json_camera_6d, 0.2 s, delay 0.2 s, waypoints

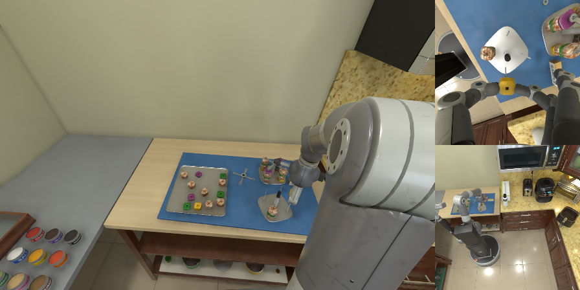R 304 192 725, 2 75 66, 51 -57 64, 27, tips 0 -27 158, 30 101 174, 0 23 160, -30 102 173. Base. Head -2 39. Camera 753, 0 -78 -62
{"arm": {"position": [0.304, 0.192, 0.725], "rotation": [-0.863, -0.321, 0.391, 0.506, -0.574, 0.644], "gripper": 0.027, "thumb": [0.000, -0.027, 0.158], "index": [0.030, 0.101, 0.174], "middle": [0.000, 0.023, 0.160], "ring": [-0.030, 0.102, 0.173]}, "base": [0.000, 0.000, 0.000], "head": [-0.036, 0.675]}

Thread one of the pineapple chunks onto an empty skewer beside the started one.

{"arm": {"position": [0.315, 0.197, 0.720], "rotation": [-0.862, -0.316, 0.396, 0.506, -0.573, 0.644], "gripper": 0.013, "thumb": [0.000, -0.025, 0.157], "index": [0.030, 0.100, 0.174], "middle": [0.000, 0.019, 0.158], "ring": [-0.030, 0.101, 0.174]}, "base": [0.001, 0.000, 0.001], "head": [-0.036, 0.675]}
